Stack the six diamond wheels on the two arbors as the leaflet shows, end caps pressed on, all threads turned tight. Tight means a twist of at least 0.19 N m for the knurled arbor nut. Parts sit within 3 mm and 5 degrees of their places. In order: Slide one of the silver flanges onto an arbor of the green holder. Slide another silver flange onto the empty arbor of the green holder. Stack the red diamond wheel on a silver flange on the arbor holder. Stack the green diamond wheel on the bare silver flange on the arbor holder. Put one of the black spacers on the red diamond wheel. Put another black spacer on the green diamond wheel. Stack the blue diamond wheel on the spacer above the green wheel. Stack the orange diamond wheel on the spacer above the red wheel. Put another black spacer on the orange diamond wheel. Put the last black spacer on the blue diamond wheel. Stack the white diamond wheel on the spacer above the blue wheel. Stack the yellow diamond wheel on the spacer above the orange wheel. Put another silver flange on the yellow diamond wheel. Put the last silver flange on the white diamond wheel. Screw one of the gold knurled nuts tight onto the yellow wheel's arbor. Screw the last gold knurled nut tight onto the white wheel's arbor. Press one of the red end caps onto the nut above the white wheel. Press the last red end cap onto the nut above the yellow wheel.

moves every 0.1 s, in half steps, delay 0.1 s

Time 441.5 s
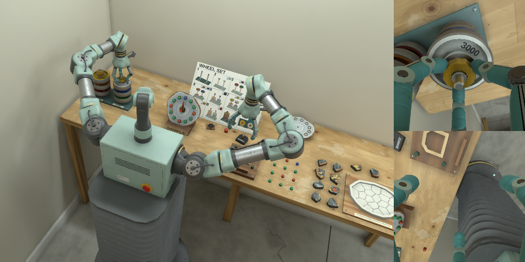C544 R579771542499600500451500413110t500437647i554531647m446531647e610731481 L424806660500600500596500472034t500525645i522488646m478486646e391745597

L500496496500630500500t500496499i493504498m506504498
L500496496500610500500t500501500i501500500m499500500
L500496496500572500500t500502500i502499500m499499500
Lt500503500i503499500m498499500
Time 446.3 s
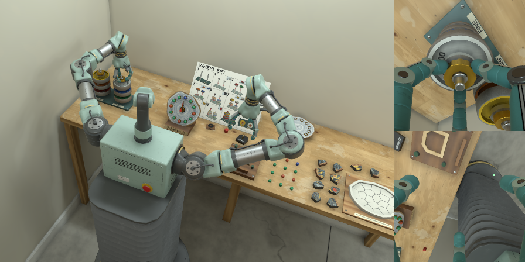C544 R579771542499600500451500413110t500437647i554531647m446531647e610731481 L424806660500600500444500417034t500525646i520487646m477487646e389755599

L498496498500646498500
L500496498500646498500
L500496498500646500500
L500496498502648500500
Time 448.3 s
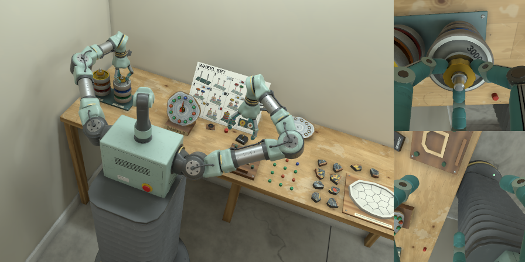C544 R579771542499600500451500413110t500437647i554531647m446531647e610731481 L424807660500600500600500501034t500525646i521488646m478487646e391746597

L500496494500646500500
L500496494498644500500t500486494i482510491m518511491
L500496494498630500500t500495499i494504498m507504498
L500496494500610500500t500501500i501500500m499500500
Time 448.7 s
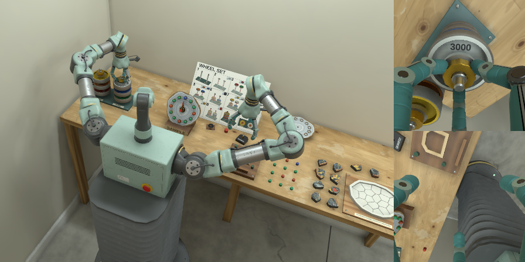C544 R579771542499600500451500413110t500437647i554531647m446531647e610731481 L424807660500600500570500428034t500524646i521487646m478486646e391745597

L498496496500572500500t500502500i502499500m499499500
L498496496500538500500t500503500i503499500m498499500
Lt500504500i503499500m498498500
Lt500503500
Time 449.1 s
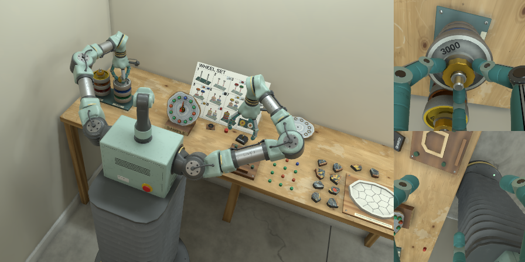C544 R579771542499600500451500413110t500437647i554531647m446531647e610731481 L424806660500600500537500407040t500527646i524486646m475485647e391744597

Li502499500
Lt500501500i502499500
L498498496500476500500t500502501m499500500
L500498496500434500500
L500498496500392500500m499500500
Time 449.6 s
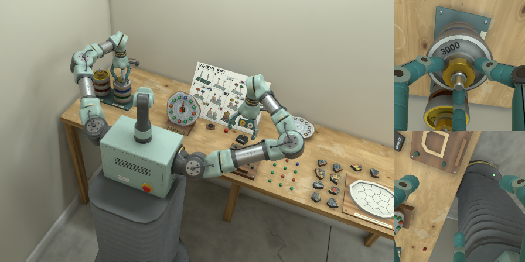C544 R579771542499600500451500413110t500437647i554531647m446531647e610731481 L424806660500600500538500407045t500530646i527484647m474484647e391744597

L500498498500368500500t500501500i501500500
L498498498500358500500
L498498498500354500500
L498498498500354500500
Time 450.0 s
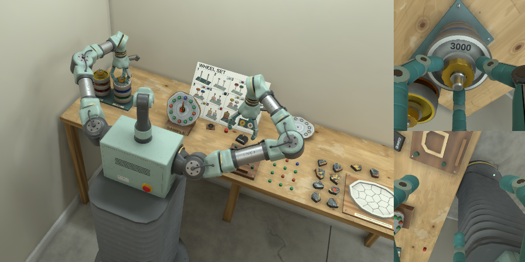C544 R579771542499600500451500413110t500437647i554531647m446531647e610731481 L424807660500600500586500449047t500532647i527484647m473484647e391745597

L500496498500354500500
L498496496500354502500
L500498496500354502500
L500498496500354500500
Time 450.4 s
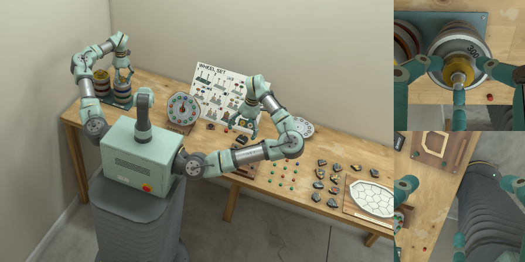C544 R579771542499600500451500413110t500437647i554531647m446531647e610731481 L424806660500600500596500528048t500532647i528484647m473484647e391746597

L500498498502354500500
L498496498502354500500
L498498498500354500500
L500498496500354500500
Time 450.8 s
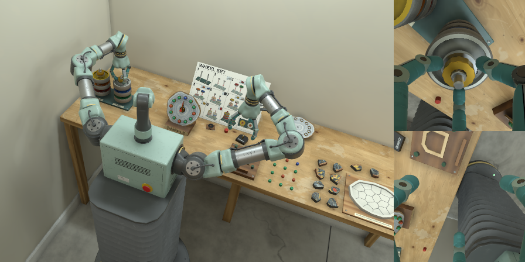C544 R579771542499600500451500413110t500437647i554531647m446531647e610731481 L424806660500600500535500593048t500532647i528484647m473484647e390748598

L500498496500354500500
L500496498500354500500
L500496498500354500500
L498498498500354500500
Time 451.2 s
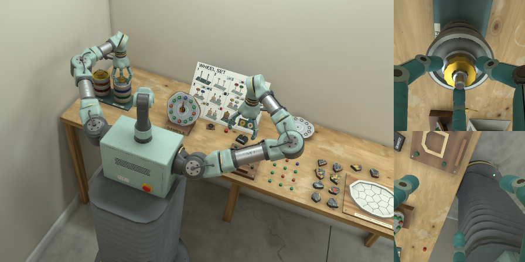C544 R579771542499600500451500413110t500437647i554531647m446531647e610731481 L424806660500600500465500594048t500532647i528484647m473484647e390749598

L498498496500354500500
L498498496500354500500
L500498496500356500500
L500498498500364500500t500495500i496502500m505503500
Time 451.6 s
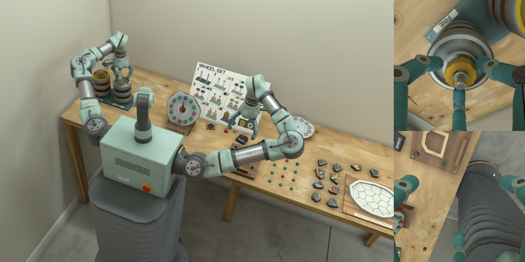C544 R579771542499600500451500413110t500437647i554531647m446531647e610731481 L424806660500600500408500539048t500532647i528484647m473484647e389751598

L500498498500380500500
L498496498500410500500t500495500i496502500
L498498496500446500500t500499500i496502500m504503500
L498498496i496502500m500501500
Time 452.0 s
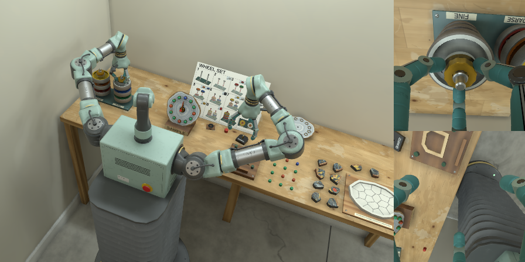C544 R579771542499600500451500413110t500437647i554531647m446531647e610731481 L424807660500600500404500471040t500528647i524486647m476486647e389753598

L500498496t500494498i493504498m508505497
Lt500489496i488507495m514509494
Lt500489496i488507494m515509493
L500496498500508500500t500487495i485508492m518511491
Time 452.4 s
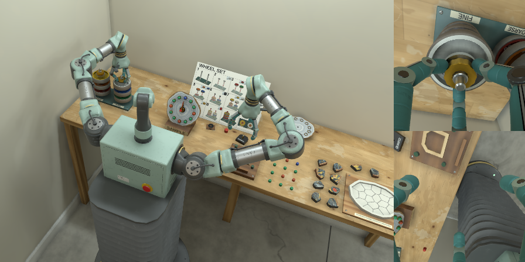C544 R579771542499600500451500413110t500437647i554531647m446531647e610731481 L424807660500600500408500461035t500526646i521488646m477486647e389753598

L500496496500550500500t500486494i484509491m519511490
L498496496500596500500i484509492
L498496496500634500500i485509492
L500496498500650500500
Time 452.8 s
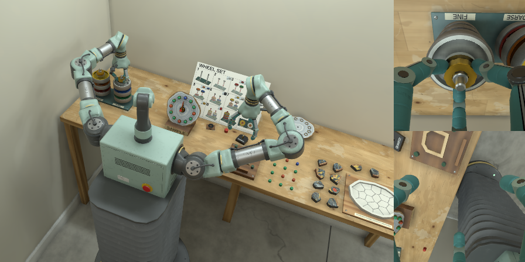C544 R579771542499600500451500413110t500437647i554531647m446531647e610731481 L424807660500600500400500491034t500526646i521488646m478487646e389753598

L500496498500656500500
L500496498500658500500
L500496498500658500500
L500496498500660500500
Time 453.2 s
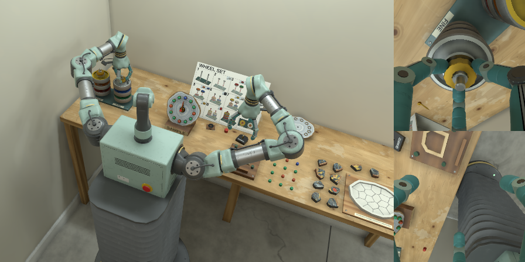C544 R579771542499600500451500413110t500437647i554531647m446531647e610731481 L424807660500600500428500570034t500526646i521488646m478487646e390751598

L500496496500660500500
L502496496500654500500
L502496496500630500500
L502496496500604500500
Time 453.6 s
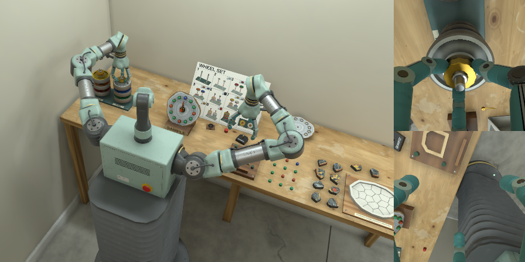C544 R579771542499600500451500413110t500437647i554531647m446531647e610731481 L424807660499600500516500599034t500526646i522488646m479486646e390748598

L502496496500582500500t500484494i481510490m519513490
L502496496500572500500t500482492i478511488m522514488
L502496496500570500500t500481491i476512486m524515486
L502496496498568500500
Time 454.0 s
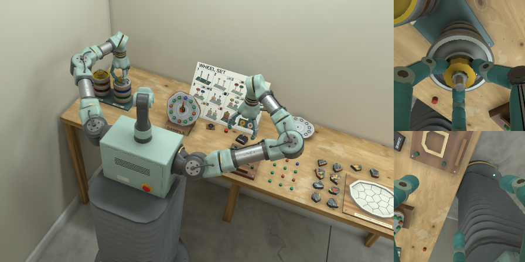C544 R579771542499600500451500413110t500437647i554531647m446531647e610731481 L424807660499600500553500585034t500525646i521488646m479487646e390748598

L502494496500568500500
L502494496500568500500t500481492
L502494494500568498500
L502494494500568500500
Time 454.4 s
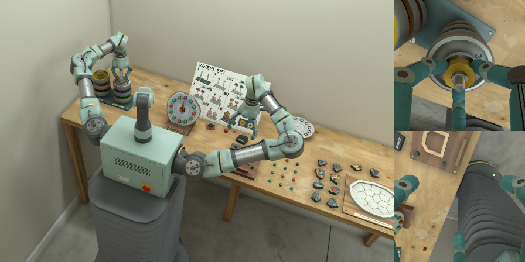C544 R579771542499600500451500413110t500437647i554531647m446531647e610731481 L424807660499600500581500559034t500525646i521488646m479486646e390747597

L502494494500568500500
L502494494500568500500
L502494494500568500500
L502494494500568500500
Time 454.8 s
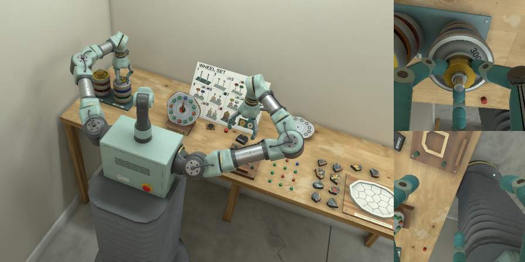C544 R579771542499600500451500413110t500437647i554531647m446531647e610731481 L424807660500600500597500524034t500525646i520487646m478487646e390746597

L502494494500568500500
L502494494500566500500i478515487m526513486
L502494492500556500500
L500494492500542500500i480518488m528510486
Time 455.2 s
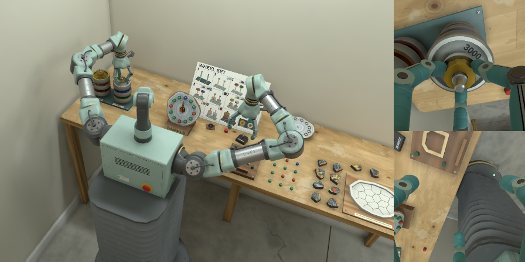C544 R579771542499600500451500413110t500437647i554531647m446531647e610731481 L424807661500600500599500488034t500525646i518485645m476489646e391746597

L500496496500492500500
Li481519487m529509486
hold
L500496496
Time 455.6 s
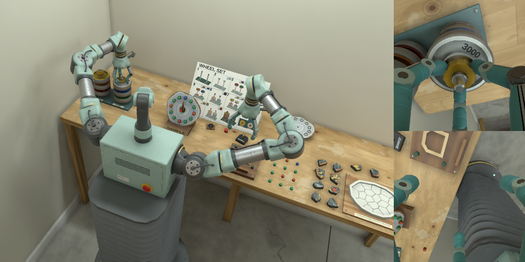C544 R579771542499600500451500413110t500437647i554531647m446531647e610731481 L424807660500600500599500486034t500525646i520486646m477487646e391746597

hold
hold
L500496496500508500500
L500496496500512500500
L500496496500512500500
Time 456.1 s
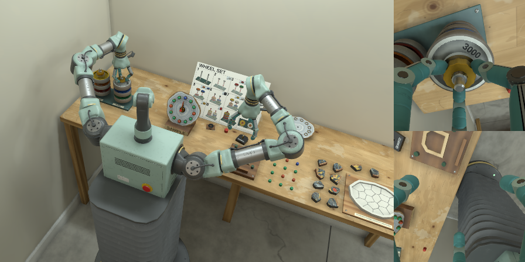C544 R579771542499600500451500413110t500437647i554531647m446531647e610731481 L424807660500600500599500488034t500525646i520487646m478487646e391746597

hold
Li480519487m528510486
hold
Lm529509486
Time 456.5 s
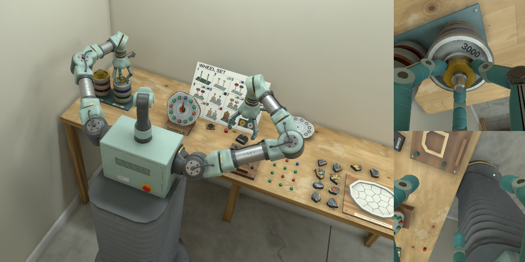C544 R579771542499600500451500413110t500437647i554531647m446531647e610731481 L424807660500600500599500483034t500525646i520486646m477488646e391746597

Lt500482492i480517487m527510486
Lt500491497i490509495m514504495
Lt500501500i500500501m500500501
Lt500502500i501499500m499499500
Lt500503500i502499500m498499500
Lt500503500i503499499m497498499
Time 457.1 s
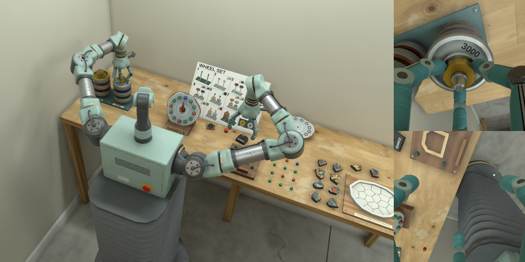C544 R579771542499600500451500413110t500437647i554531647m446531647e610731481 L424807660500600500599500483038t500527646i521484647m476487647e391746597

Lt500505500i505499499m496497499
Li506499500m497497500
hold
Li503500501
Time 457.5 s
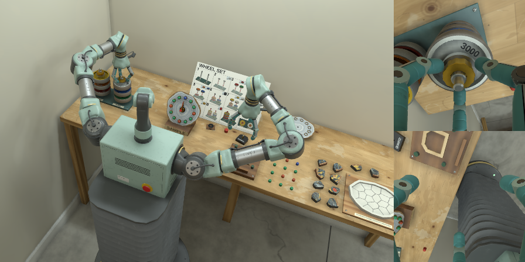C544 R579771542499600500451500413110t500437647i554531647m446531647e610731481 L424807660500600500598500482047t500531646i526483646m472484646e391746597

hold
Lt500501500
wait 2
L500478498
L500458498t500497501i496503500m504502500
L500430496t500496501m504503500
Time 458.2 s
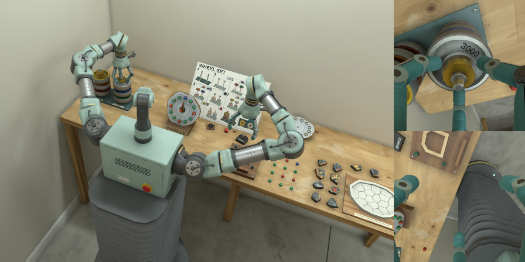C544 R579771542499600500451500413110t500437647i554531647m446531647e610731481 L424806660500600500598500482050t500533646i529483647m472484647e391745597

L500416492t500496500i496503500m504503500
L502420476502502500500i497502499m502502499
L504436456500504500500t500494498i493504498m507504498
L509468432500506500500t500498499i498501499m502501499
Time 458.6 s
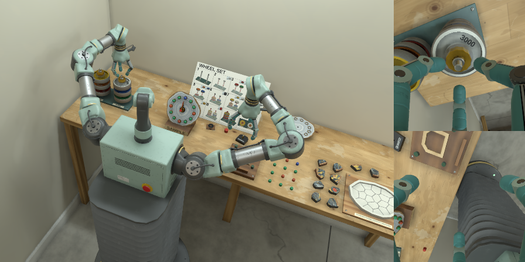C544 R579771542499600500451500413110t500437647i554531647m446531647e610731481 L424795660500600500598500482041t500529646i525486647m476486647e392739596

L511496414500506500500t500496499i495503499m505503499
L513526398500506500500t500501501i502499501m498498501
L513546388500506500500
L515560384500508500500i503498501m497498501
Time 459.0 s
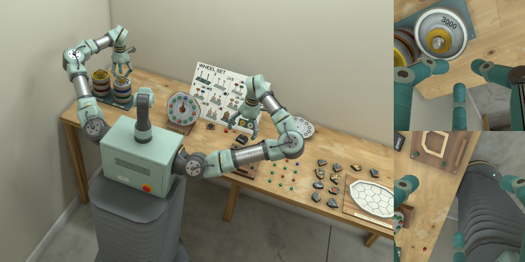C544 R579771542499600500451500413110t500437647i554531647m446531647e610731481 L426793647500600501598501479032t500525645i520488645m480489645e383737591

L515566382498508498500
L517570382498508498500
L515572384498508498500
L515576386498508500500
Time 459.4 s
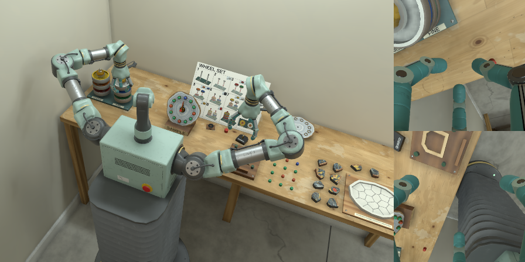C544 R579771542499600500451500413110t500437647i554531647m446531647e610731481 L429803629500600501597501475037t500527646i523487646m477487646e372743586

L515580390500510500500
L515586396500508500500
L513592404498508498500
L511594420498506498500
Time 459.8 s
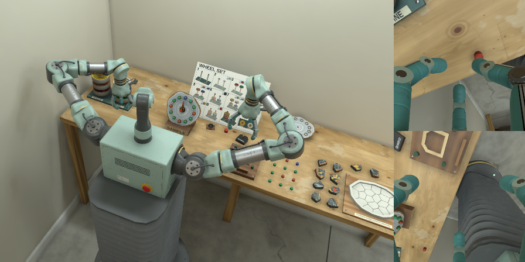C544 R579771542499600500451500413110t500437647i554531647m446531647e610731481 L431816611499600501595501470037t500527646i523487646m477487646e367750584

L507590438498506498500
L504576458
L502558474
L500538486500502500500
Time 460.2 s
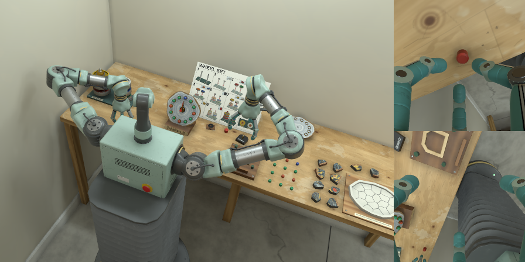C544 R579771542499600500451500413110t500437647i554531647m446531647e610731481 L433831600500600500594500467037t500527646i523487646m477487646e366758585

L500522494
hold
hold
hold
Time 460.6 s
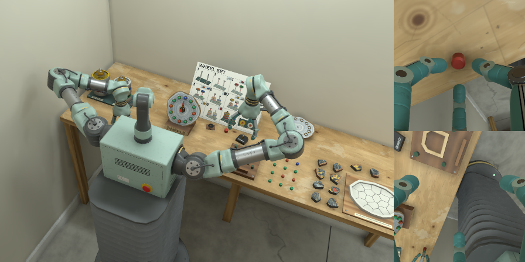C544 R579771542499600500451500413110t500437647i554531647m446531647e610731481 L433837599500600500594500466037t500527646i523487646m477487646e366760586

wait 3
L500498500
hold
L500498500
hold
hold
L498508500
L498518500
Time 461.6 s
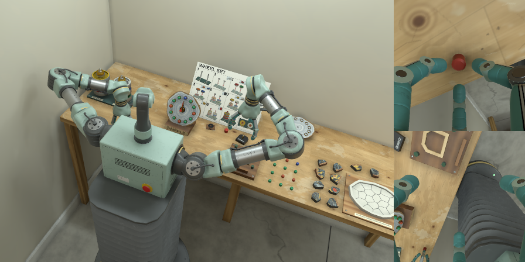C544 R579771542499600500451500413110t500437647i554531647m446531647e610731481 L433837599500600500594500466037t500527646i523487646m477487646e366760586

L498528500
L498530500
L498528498
L498524498e508506506
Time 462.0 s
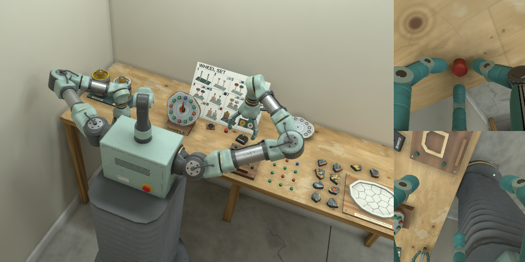C544 R579771542499600500451500413110t500437647i554531647m446531647e610731481 L433841600500600500594500466037t500527646i523487646m477487646e367762586

L498516498
hold
L500500498
Lt500496500i497502500m503502500
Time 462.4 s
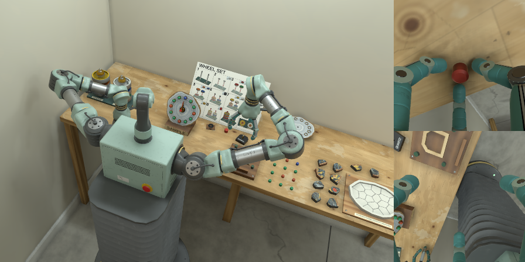C544 R579771542499600500451500413110t500437647i554531647m446531647e610731481 L433844600500600500594500466037t500527646i523487646m477487646e367763587

Lt500488500i490506500m510506500
hold
Lt500489500i490506500m510506500
Lt500497499i496502498m504502498
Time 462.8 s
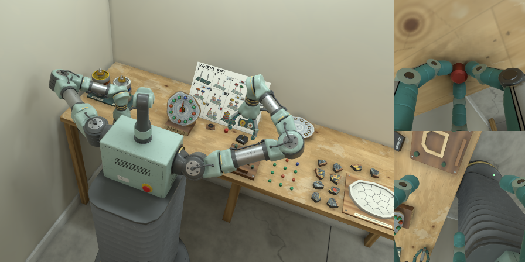C544 R579771542499600500451500413110t500437647i554531647m446531647e610731481 L433844600500600500594500466019t500517647i516491647m485491647e367763587

Lt500495497i493504496m507504496
Lt500493495i490506493m511506493
Lm510506494
Li491505495
